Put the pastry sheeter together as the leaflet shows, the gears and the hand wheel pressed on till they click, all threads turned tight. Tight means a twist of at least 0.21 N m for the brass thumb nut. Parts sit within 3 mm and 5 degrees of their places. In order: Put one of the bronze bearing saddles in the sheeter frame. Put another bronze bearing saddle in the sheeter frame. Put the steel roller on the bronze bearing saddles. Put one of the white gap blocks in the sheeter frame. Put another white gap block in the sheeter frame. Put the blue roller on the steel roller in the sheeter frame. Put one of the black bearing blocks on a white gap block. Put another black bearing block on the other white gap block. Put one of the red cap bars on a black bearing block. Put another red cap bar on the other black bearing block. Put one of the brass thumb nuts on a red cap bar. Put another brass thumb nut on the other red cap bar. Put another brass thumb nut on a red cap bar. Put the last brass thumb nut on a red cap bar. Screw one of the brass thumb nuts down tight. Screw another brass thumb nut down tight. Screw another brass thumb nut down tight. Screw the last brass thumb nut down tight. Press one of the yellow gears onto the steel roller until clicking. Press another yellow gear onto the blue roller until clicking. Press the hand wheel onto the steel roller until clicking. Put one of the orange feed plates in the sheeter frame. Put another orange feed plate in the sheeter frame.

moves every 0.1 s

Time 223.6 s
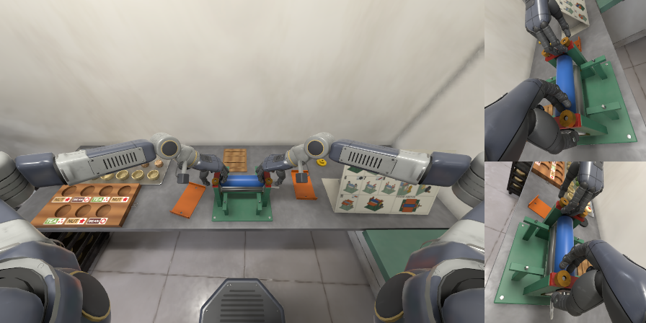C548 R525629339500600500405500530041t515519624i524574625m506576626r490540566l479539560e610557287 L472629339499600500408500461040t515481624i524426625m506426625r490460566l479461559e386558289 E500548

R500500499500469501500m500499500 L500499498500469500500
R500499499501472500500 L501499498500473500500e509473504
R500499499501474500500 L501499498500475499500e501500501
R499499499500473499500 L501500498500473499500e494525500
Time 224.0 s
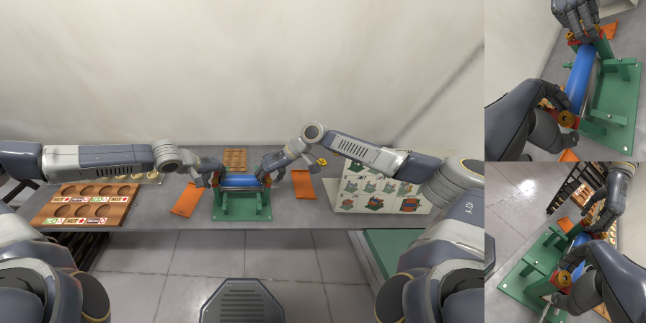C548 R525628339499600500401499488040t515519624i524574625m506575626r490540566l479539560e605567291 L472628339500600500431500428040t515481624i524426625m506425625r490460566l479461559e388546289 E500548

R499500500500468499500 L500500499500467500500e498537505
R499500500500463500500 L499499500500462500500
R499500500500458500500e465501527 L497499502501457501500
R499500500501454499500 L495500503501452501500m498505499
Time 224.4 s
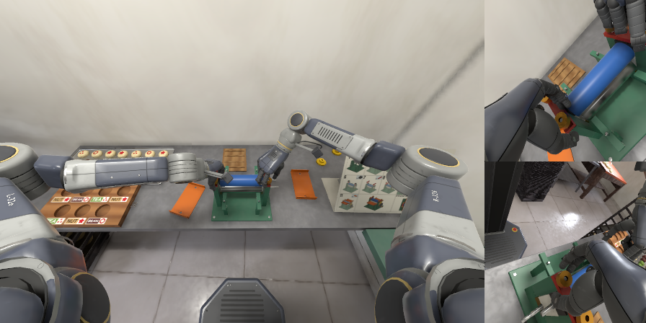C548 R524629340499600500424499435040t515519624i524574625m506575626r490540566l479539560e593569302 L474628338501600499481500402042t515481624i524426625m510421626r490460566l479461559e390560295 E500548

R498500500501452499500e456493527 L492500503500449501500m497506498e537516532
R496499499500452499500 L489501503500448502500m495507498e543515532
R495498499500464499500 L486501501500461503500m493508498e533510522
R495499498500484499500 L482501499499479504500m492508498e514505509
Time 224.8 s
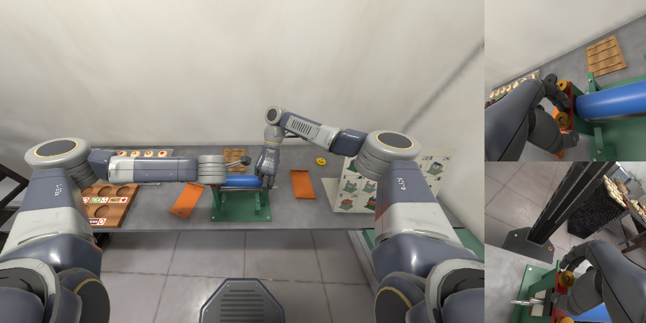C548 R524628339500600499473499404041t517519624i524574625m506575626r490540566l479539560e576566310 L473628339501600500539500408038t515481624i524426625m506428625r490460566l479461559e404566305 E500548

Lm496502499e507501504
Rt495501500 Lm500498501
R501499499t492503500 L503500499m501496501
Rt491504500 L502500499500500500500
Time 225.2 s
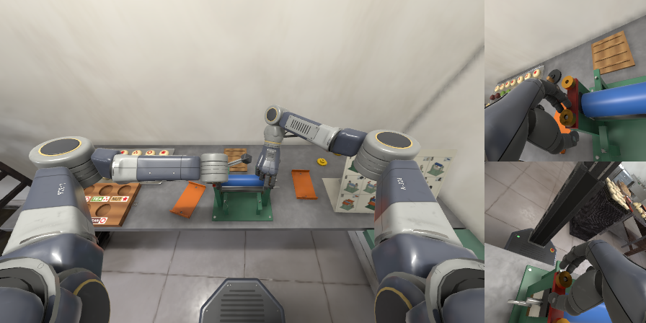C548 R525628340500600499474500404042t518518625i524574625m506575626r490540566l479539560e577566311 L473628339500600500542500409039t515481624i524426625m506427625r490460566l479461559e407566307 E500548

Rt492504500 Li500499501
Rt493503499e499511499 L499500499
Rt493503499e498517499
Rt496509499i500493500m500493500 Lt500493500i500506500m500506500
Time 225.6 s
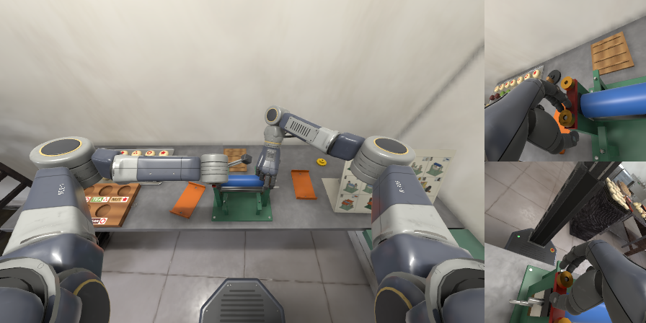C548 R525629340500600499474500404041t517518625i524574625m506575626r490540566l479539560e577570311 L473628339500600500542500409039t515481624i524426626m506426625r490460566l479461559e407566307 E500548

Rt497513500i500488500m500488500 L499501499500501500500t500488500i500513500m500512500
R497499498501501501500i500488500m500487500 L499501499500502500500t500488500i500514499m500512500
R497499498501503501500t497514499i500492500m500499499 L499501498500503500500t500489500i500508499m500511500
R498500499500506500500t496509499i500499500 L500501498499506500500t500498499m500502499
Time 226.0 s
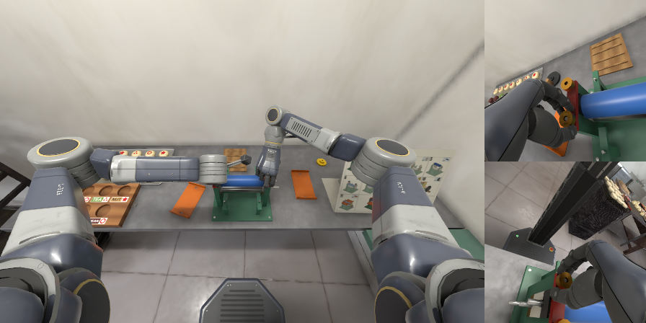C548 R525628340500600500471500404024t520527626i524563626m506569626r490540566l479539560e578571310 L473628339500600501539501408020t515471625i524436626m506435626r490460566l479461559e406566306 E500548

R498501500500512500500t496509498e507500497 L500501498499512500500t501485495i498509497m500508496r500500498l500500499
R498500500501520501500t497512496i499493498m500491498r500500499l500500499 L500501498499520500500t503473489i497515495m500514493r500500497l500500497
R498500499501530501500t498524491i498486496m500484496r500500497l500500497 L499500497500530500500t504467485i497518494m499517492l501500497e474492481
R498500499501538501500t501533485i497480493m499477492 L499500498500537499500r500500497
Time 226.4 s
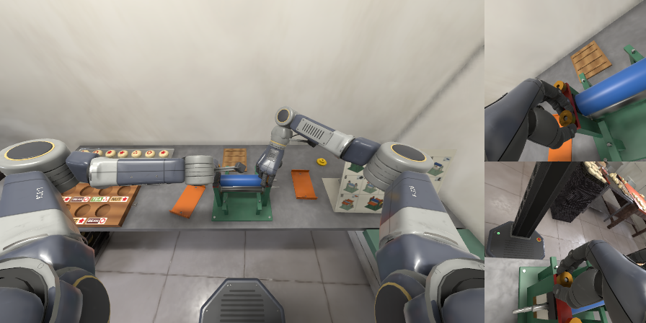C548 R525628339500600499447500415020t518532624i524562626m507570626r490540565l479539559e584571307 L473628339499600500512500401018t516469624i524437625m506435625r490460563l479461557e399563301 E500548

R498500500501541501500t502533484m498477491r500500497 L499500498500539499500t503468486i497518494m499518492r500500497l501499498e469487473
R498500502501542501500t502532485i497485494m498477490r500500497l501501498 L499501499500540500500t502469486l500500498
R498499502500542500500m499480491l501501498 L499501499499540500500r500500497l500500498
R498499502501540500500i496485494r500500497l501501498 L499501499499538500500l500500498e490472486
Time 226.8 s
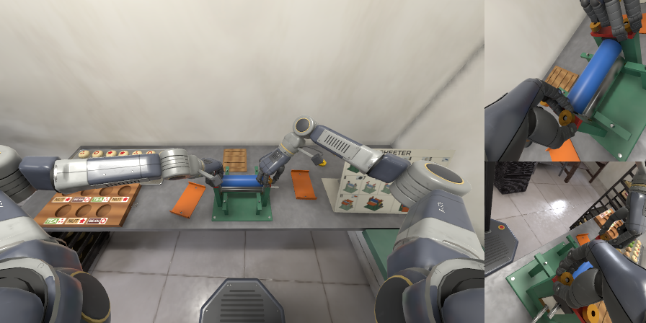C548 R525629339501600499406500466013t520535623i525559625m505567626r490540561l479540555e598576297 L473629339499600500448500415016t516468624i524437626m504436625r490460560l479460554e388557292 E500548

R499499502501535501500r500500497l500500498 L499501499499533500500t501469486i497518493r500499497l500499498e499470494
R499498504502531501500 L499500500499529500500
R500498506502530501500t497526488i497489495m500479491r500501497l500500498 L499500501500527500500
R500497507502530501500i497489495m500477490l500501498e515492485 L499500501500527499500t501471488i497516494m501516493r499499498l500499498e496518499
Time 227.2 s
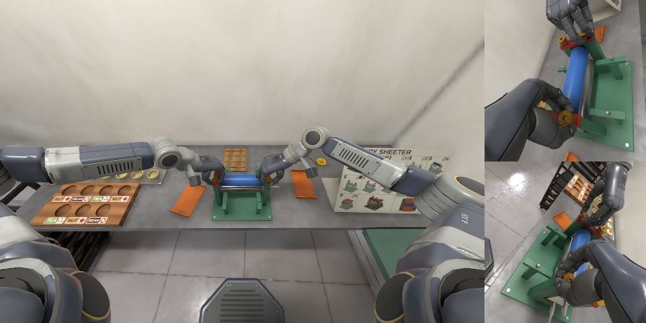C548 R524629338500600499400500509005t521541622i524554623m505567626r490540558l479540553e607576289 L472628340500600500417500445016t516468624i524438625m504436625r490459558l479459552e387550290 E500548

R500497508502531501500e513485488 L499500501500528499500t500478492i498512496m502513495
R501497508502533501500i497492497m500476489r499501499l500501499e510484490 L500500501500531500500
R502497509502536501500t500526487i497491496m501479491r499501499l500501499 L500500501500534500500t499478492r500498499
R503497509502538501500e506488494 L500500501500536500500i497512496
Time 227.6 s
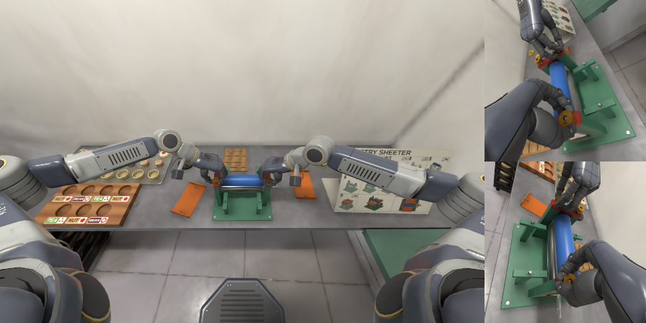C548 R524629338500600498412501547007t517537623i522550622m504568627r490541556l478542552e611570285 L473629340500600500402500482017t515469624i525438625m506435625r490458556l478458551e388563291 E500548

R504498508502539500500e502494499 L500500501500536501500
R505499508501539500500t502526487i500496498m499480491r500502499e497502504 L501500501500535501500t501476491
R506499508501540500500t502524489i500496499m498479492 L501500501500537501500t502473489i497514495m499516493
R508498507501542500500t499520491i500497499m498481493 L501500501501539501500t503470487i496516494m499518492e529501525
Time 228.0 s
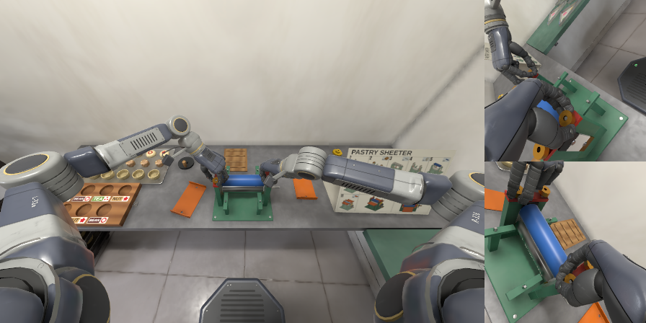C548 R523629338499600498455501589004t517539623i522549622m509568627r490543555l478542551e611571287 L473628340501600500410501543017t514469624i525438625m506435626r490457556l478458551e397569299 E500548

R509498506502543499500t500521491i499496499 L501500501501539501500t503468486i496517494m499519491
R511498506502543499500i499497499 L502500501500539501500t503469486e534497523
R513499505501544498500t501515494i499497499m496483493 L502500501500540501500
R516499503500544498500t501509497i499497499m497487495e466509526 L503500500501540502500e537493519
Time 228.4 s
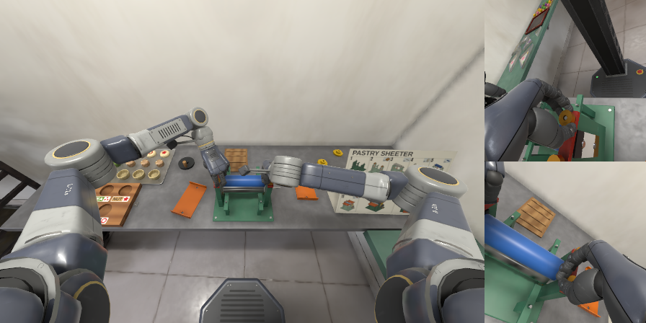C548 R521629338498600500512501599000t515545621i523552624m509564627r490543555l478542551e601578295 L474629339502600498449502586016t517468624i523437626m504435625r490457556l478458551e413569308 E500548

R518499501500544498500t501504499i500498500m497490496e466509523 L503500500502540502500t500470487i497519493
R519500499500545497500t501500500i500499500m496492497e465505522 L502500500502540502500
R519501497499545497500t501499501i500499500m495494498e464490523 L502500499502540502500
R514502494498540498500t498490503i500505501m496494499r500497508l501498506e471482520 L504500500502536501500t495471487
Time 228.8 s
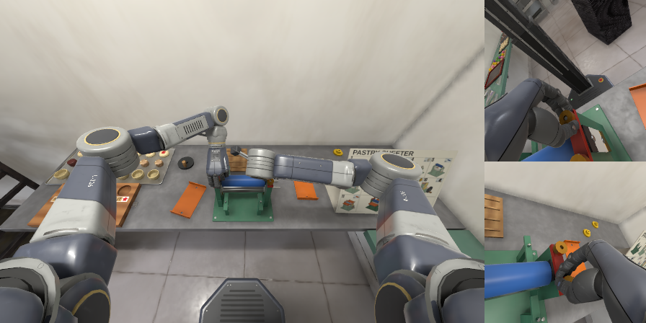C548 R524628340499600501567500574003t523542623i524554625m508565627r490543556l478542551e585578305 L474628339501600498505502600014t524466623i522435626m504438625r490457556l478458551e426565313 E500548

R510502491498524498500t494490503m497492498e481486512 L503499499502522501500t491472487i498521492
R505502492499509499500t489492501m498491497 Lt487473487i498523491m501515493
Rt488493501i500501500m499490497 Lt485473487i499524491
Rt487493501m499490496r500500502l500500502 Lt484473487
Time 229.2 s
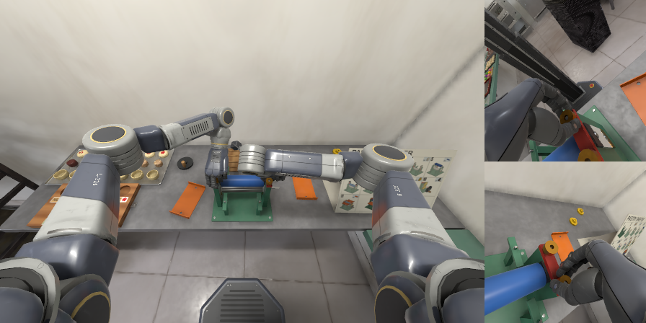C548 R524628340500600501577499564010t526536624i523558625m506563627r490540563l479540557e580574308 L473628339500600498517502599014t526466623i523434626m504439624r490457556l478458551e428564314 E500548

Rt482489500i500506500m499494496r500500502 Lt491480492i500517494m501510495
Rt479479499i500514500m499504496r500500502e501498500 Lt496494499i498505499m501503499
R502502492499499501500t479477497i500515500m499508496r500500502 Lt500501500i497499500m500499500
Rt493487498i500513500m500510498r500500501l500499501e502495500 L502500500501500500500t500502500i497497500m500498500
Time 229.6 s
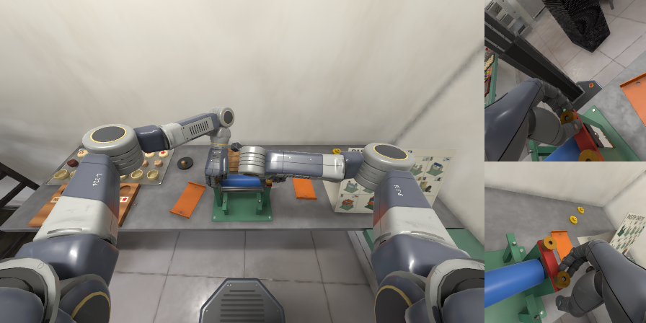C548 R524628339500600500576500565039t505515623i523571625m505568623r490540566l478540559e579574309 L473628339500600499517501599017t527468624i523434626m504438625r490457556l478458551e428564315 E500548

R501500500500498501500t506499500i500509499m500508500 L501500500501498500500t499503500i499496500m499497500
R500500501500495500500t510505502i500507500m501504502 L501500500501495500500t498504500i499495500m500496500
R500500499500489500500t508506501i500501500l501500500 L500500500501489501500t493512500i500492499m501490500r500501502l500501501
R500500498500476500500t504504501i500498501 L499500499501476501500t490513500i501494499r500502506l500502505
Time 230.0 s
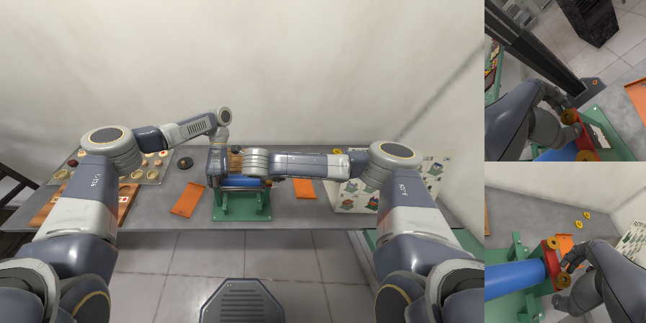C548 R524628339500600500567500575044t514518624i523578625m506574625r490540566l479539559e581572308 L473628340500600500504500600030t523475624i522427626m504430625r490458557l478459551e426565314 E500548

R501499498500465500500i500496500e531486486 L499500498501464500500t488513500i502497499m502493500r500502504l500501504e475505492
R499499498500459501500i501495500 L499500498500459500500t489509500r500502507l501501506
R497499499500457501500i502494499e537486476 L498500499500459500500t493505500e467506485
R494499499500457502500i503493500 L497500499500459499500t500499500r500500504l501501504
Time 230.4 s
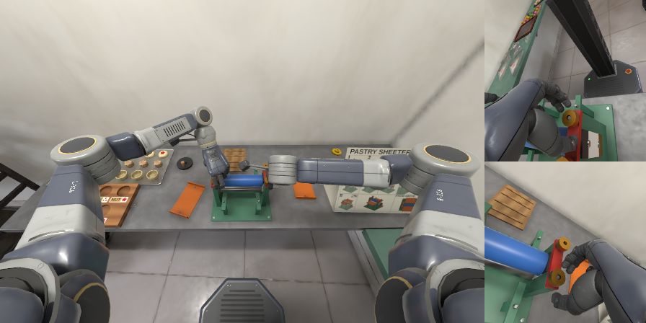C548 R526629339501600500522500598042t515519625i520579626m506574625r490540566l479539559e595566300 L472629340499600500452500588044t511485624i524425625m506426625r490460563l479461557e412567310 E500548

R490499499500456502500i504492500e532487473 L496500499500459499500t503496501r500500502l500500502e464504479
R487499497500455502500i506493500e526484474 L495500499500459499500e465501477
R484499494499455503500i507494499e520482478 L495499498500460499500r500500501l500500501e468501476
R481499491498458504500i508495499e512482485 L495499498500463499500e473498478
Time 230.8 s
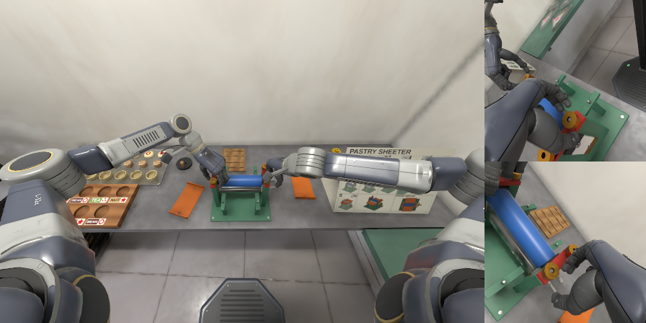C548 R527628340502600500457501590038t515519625i519569624m506574625r490540566l479539559e606558288 L471628339500600499407500538040t514481625i524425625m506426625r490460566l478461559e395568299 E500548

R478499489498461504500i509497500e504485493 L495499497500467500500t501499500
R492500497500472501500i504500501e503488495 L495499497501475500500
R500500500501486501500i500503501m500502501 L501499499501488499500
Ri498504500 L504500500500497500500
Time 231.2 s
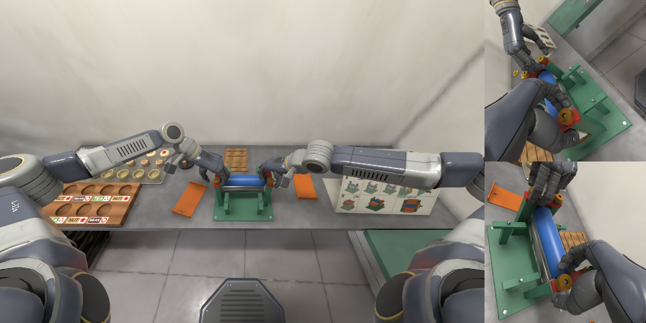C548 R525628339500600501429500571039t515519625i526572626m506574625r490540566l479539559e611553287 L473628340501600500400501509040t515481625i524425625m506426625r490460566l478461560e392566294 E500548

hold
Rm500499500
Ri499501500
Rm499496499
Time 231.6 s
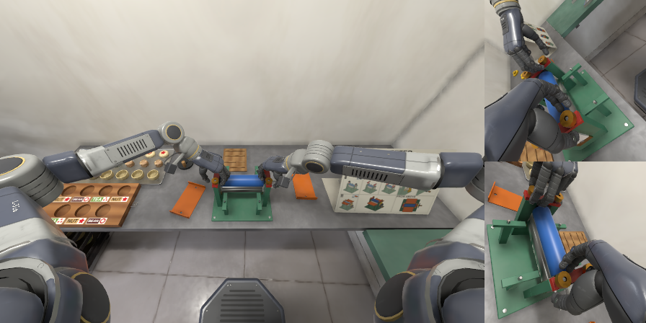C548 R524628339500600500429500571041t515519625i524574625m507577626r490540566l479539559e610553286 L472628339500600500400500509040t515481625i524425625m506426625r490460566l478461560e391566294 E500548

L499499498
Rm499496499
hold
Rm499495498
L500500499
Rt500504500i500497501m500497499 Lt500496500i500503500m500502501
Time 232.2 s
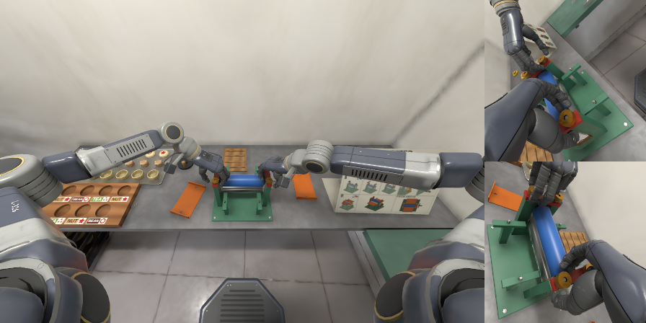C548 R524628339500600500429500571041t515519625i524574625m506577626r490540566l479539559e610553286 L472628339500600500400500509040t515481625i524425625m506426625r490460566l478461560e391566293 E500548

R502498499500501500500t500512500i500489501m500498500 Lt500488500i500512500m500511501
R502498499500502499500t500513500i500488500m500499500 L501498498t500488500m500511500
R502498499500502499500t500512500i500487500 L501498498500501500500t500488500i500512500m500513500
R501498500500502500500t500504500i500497499 Lt500495498i499502499m500502498l500500499
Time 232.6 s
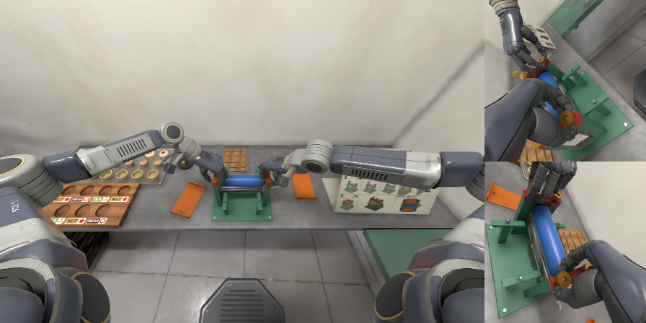C548 R524628339500600500430500572027t515530625i525566627m507578626r490540566l479539559e610553286 L472628339500600500400500510021t515471625i524435626m506435627r490460566l478461560e391566293 E500548

R501499499500504500500t501509497i499491497m499492498r500500499 L500499499500503500500t502483494i498508497m500507496r500500497l501500498
R501500499500506500500t503523491i497485494m499486496r500500497l500500498 L500500499500506500500t503471487i497513494m499513492l501500497
R500499499500509500500t503528487i497481493m499486495 L500499499500509500500t504469486i498516494m499515493r500500497
R500498499501512500500t504530486i496480493m500489496r500500497l501500497 L501498499501512500500t503468486i498518494m500517493r500500497l501500497
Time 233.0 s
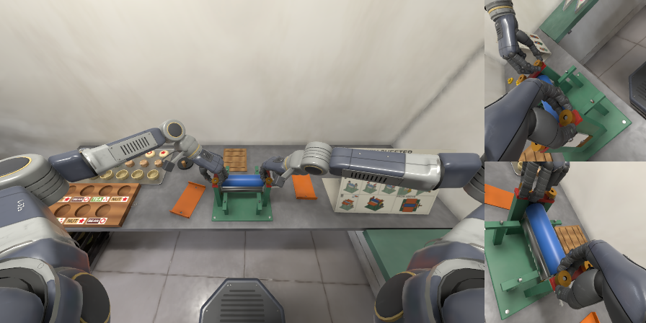C548 R525628338500600499439501579018t513533624i525565626m506567623r490540563l479539558e610553287 L472628339500600500402500520018t516468623i524434625m505435625r490460563l479461557e392567295 E500548

R500498500501513500500t505530486i496478492m500492497r500500497e496503505 L501498499501513500500i498519494r500500497
R500498501500514500500t507530486l501501498 L501498499500514500500l500500498
R501498501500514500500r500500497l500500498 L501498498500514500500r500500497l500500498
R500498500501513500500l500500498 L500499498500513500500
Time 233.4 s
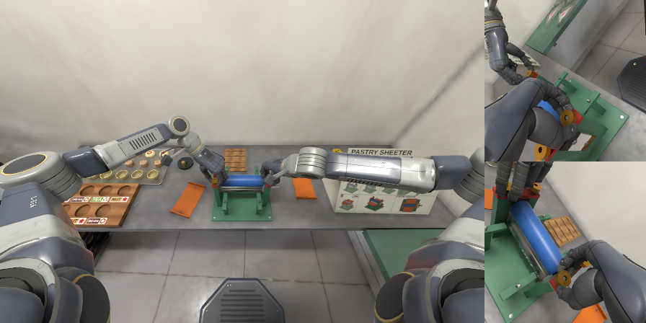C548 R524628338499600499455500589017t512533623i526565626m506566623r490540560l479540555e608556288 L472628340500600501408500540017t518469624i525436625m506437625r490460560l479461554e396569298 E500548

R500498500501509499500t509530486r500501497l500500498 L500499498500508500500t499468486i497517494m499515493r500499497l500499498
hold
Rt510530486r500501498l500501498
Lm500514494r499499499l500499499
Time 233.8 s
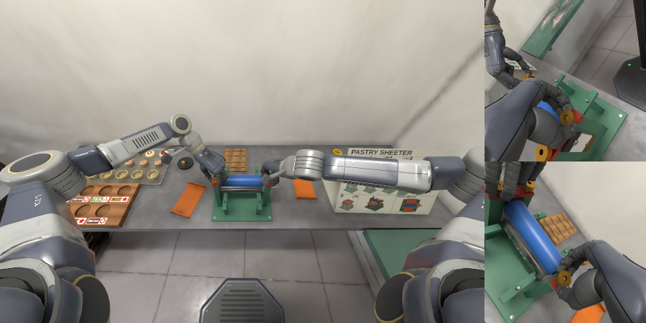C548 R524628338500600500460500592017t511533623i526565626m506566623r490541558l479540553e608557289 L472628340501600500410500544017t519468624i525435625m505437625r490459557l479460552e397569299 E500548

R501498501501501500500t511530486r500501498l500501498 L500499498500501501500
R501498501500506500500 L500498498500507501500t497469486l500499499
R500498500500512500500 L500499498500513500500r500499499l500499499e511498509
R500498500500515500500t511530486r499501499l500501499 L500499498500515500500
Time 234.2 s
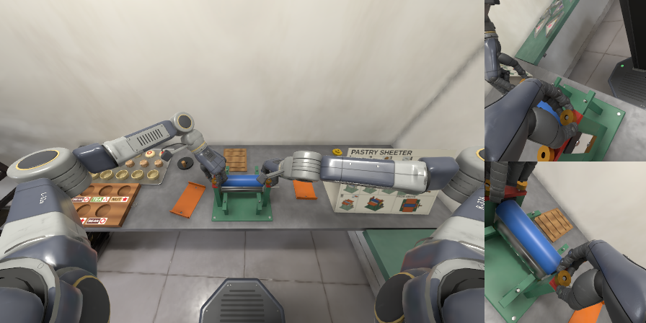C548 R524628338500600500471500596017t512533623i526565626m506566623r490542556l478541551e607559290 L472628340501600500416500554016t519468624i525436625m505437625r490458556l478458551e399569301 E500548

R500498500501516500500e490503511 L500499498500516500500
R500498500501516500500 L500499498500516500500t495469486r500499499
R500498500500516499500 L500499498500515501500
R501498501500511499500t514530486i494479491r500501500 L500499498500511501500t493469486
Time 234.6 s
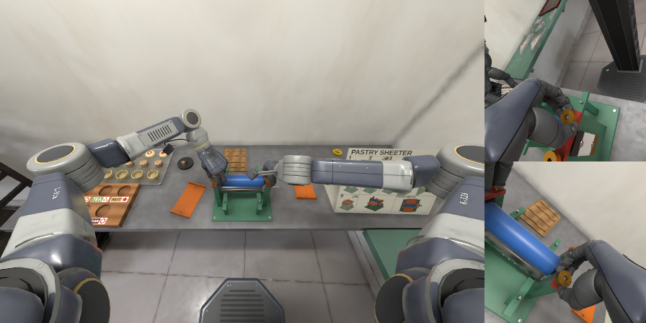C548 R524628338500600500490500599017t510534623i526564626m506567623r490542556l478542551e603561294 L473628340501600500428500569016t521468624i524436625m505438625r490457556l478458551e405569305 E500548

hold
Rt517530486m499491497 L499499497t491469486m501512494
hold
R502498501500503499500t519531485i495479492
R502498501500507499500 L499499497500506500500
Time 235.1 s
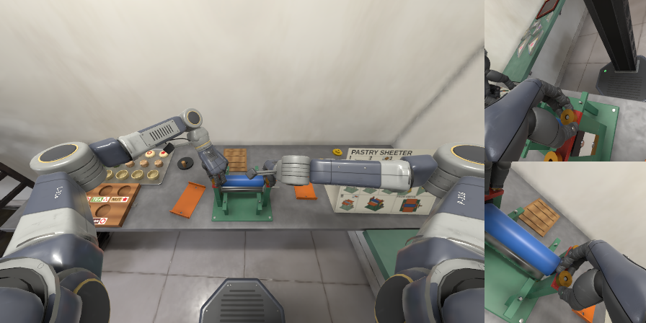C548 R524629338500600500493500600017t509533623i526564626m505567623r490543556l478542551e602561295 L473628340500600500430500572016t520468624i525435625m505439625r490457556l478458551e406569305 E500548

R502498501501512499500 L499499497500512500500t490469486
R502498501501515499500t520531485i494478491 L499499498500514501500e514495509
R502498501500515499500e487501511 L499499498500514501500
R502498501500511499500 L499499497500510501500t489469485
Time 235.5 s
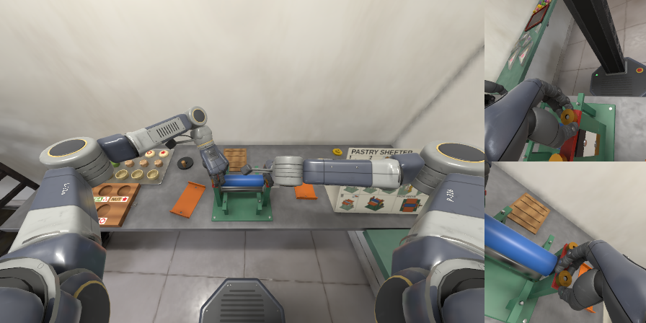C548 R524628338500600500509500600016t509533623i528562625m506568623r490543556l478542551e598563299 L473628340500600500443500582016t520468624i525435625m505439625r490457556l478458551e410567308 E500548

hold
Rt509529486i493480491m500490496
Rt490520491i495484494m500489496 Lt488469485
Rt490512495 L499499496501502501500
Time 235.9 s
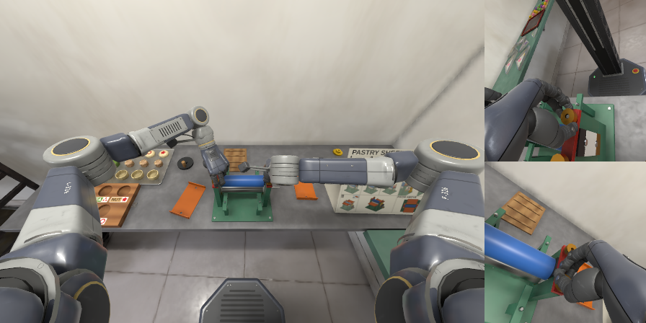C548 R524628339500600500514500599000t530552616i524557624m505562622r490543556l478542551e597563299 L473628339500600500446501584016t519468624i525434625m505438625r490457556l478458551e411567308 E500548

Rm500492498 L499499497501508500500
Rt491514493i496483493m500491497 L499499497500515500500
Ri496482493 L499499497500513501500
Rm500490496 Lt514475489i496520493m500514493
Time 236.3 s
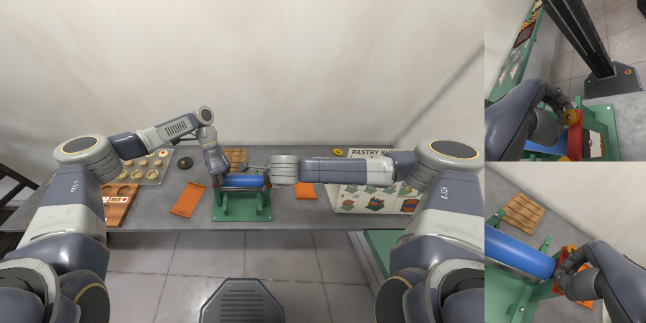C548 R523628339500600501514500599000t528553617i523557625m505562623r490543556l478542551e596562299 L474628339501600499458502591000t502449615i524437625m506443623r490457556l478458551e415567309 E500548

Rt491513493 Lt515488497i496518494
Rt491510495i498483494m500491497 Lt514490497i497517494
Rt492508496i498484494m500492497
R505500495499507499500t491500500i499490496m500496498r500499502l500499501 Lt512499500i499511496m499508496r500501502l500501501
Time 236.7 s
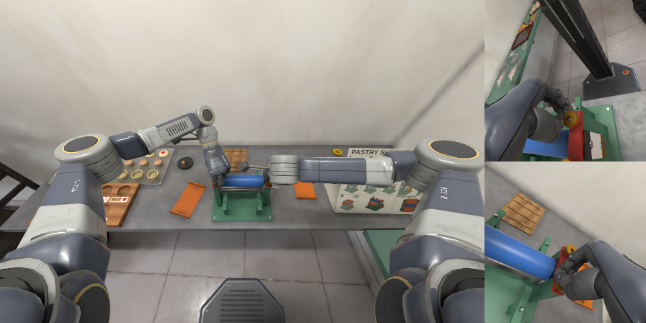C548 R523628339500600501514499599000t529553618i523558626m505562623r490543556l478542551e596562300 L474628339501600499459501591000t504446615i523439625m507441624r490457556l478458551e415567310 E500548

R504500495499513499500t490482505i500504499m501505500r500497504l501499503 L495500501501499501500t509517507i500499499m499495500r500502506l501503503
R504500495499511499500t488469507i501515500m501511502r500498508l501499505 L494500501501498501500t509531509i500489500m500486501l501502507
R504500495499504499500t487465507i501516500m501511502r500499505l501499505 Lt511535509i500487500m500485501r500501508l501501505
R504502494499497499500t485463506r500500503l500499503 L494502500501495502500t511539508i500488500l500500503
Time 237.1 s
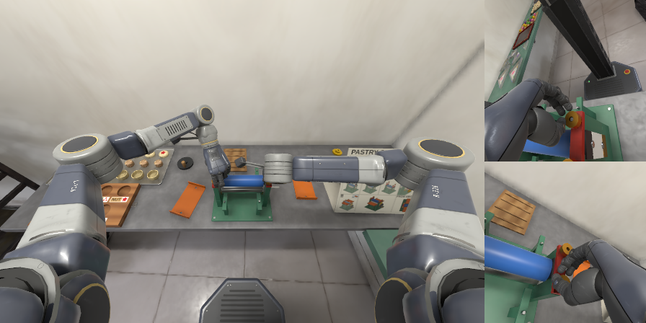C548 R523627340500600501526499597017t528538621i524569626m506572625r490541562l479540555e593564302 L474627339502600500458501591010t505456618i524430625m507430625r490459562l479461557e414567310 E500548

R504504496499491499500t483467502m500503500r500500502 L493505501500490502500t514539506i500495500l500500502
R500501500500478500500t493491500r500500502l500500502e519492485 L494506502500477501500t517533503e482503491
R498499500500465500500t499504500r500500502 L497502501500464500500t505505500r500500501l500500502e470502483
R499499498500459500500t502509500i499500500r500500502 L497499498500458500500t498491500i500501500
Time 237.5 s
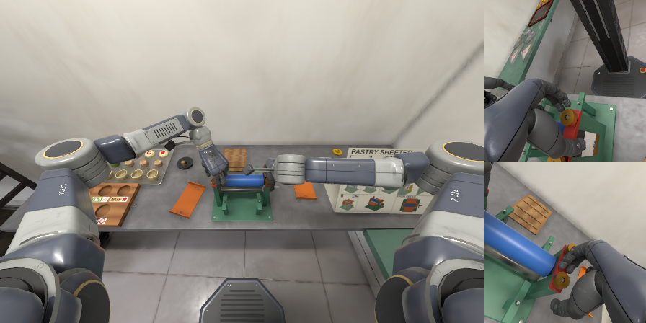C548 R524628339501600500495500600047t513512624i524574625m507575625r490541565l478540558e601560295 L472628340500600500431500573054t521495624i524425625m507426625r490459566l478461559e406568305 E500548

R500499496499458500500t502507500l500500501e524483475 L499498496500458500500t494486500e466502475
R501499497499461501500e515479481 L500498497500462500500e472499477
R501499500500466501500e505472490 L500499499500467500500
R501499501501472501500l501499501 L500500500500472499500
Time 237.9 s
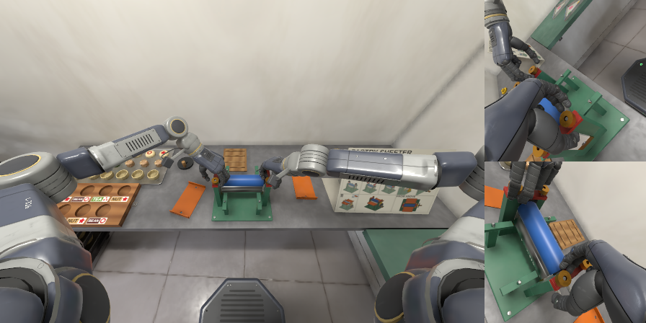C548 R524628339501600499446501584041t514519624i523574625m506574625r490540566l478540558e608551288 L472628339500600500404500529041t515482624i524426625m507426625r490460566l478461559e393568296 E500548

R500499501501484501500 L500500499501484499500
Re499497500
L500499499500499500500
hold
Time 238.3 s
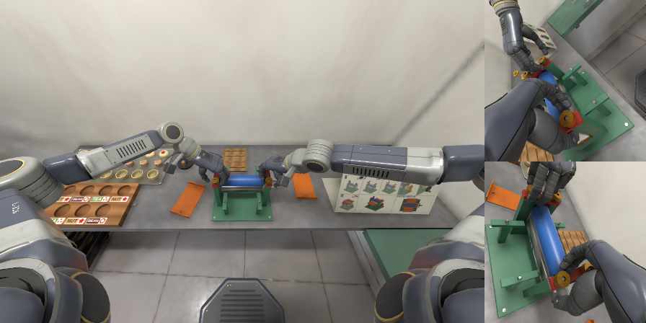C548 R525628339500600500430500571040t514519624i523574625m506574625r490540566l479539559e608548287 L472628339500600500400500509040t515481624i524426625m507426625r490460566l478461559e390567293 E500548

hold
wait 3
L501500499
Le502498502
hold
